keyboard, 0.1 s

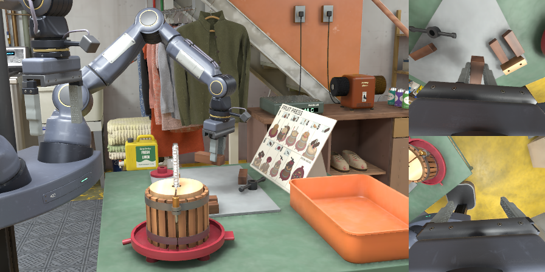R -276 160 860, 0 100 0, -34 0 -94, 110. L 33 382 1429, -8 99 7, -59 0 -81, 28. Base. Camera 1314, 0 22 98, 100 2 0

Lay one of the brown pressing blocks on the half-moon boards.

L> a5 r6 s22 q3 x28
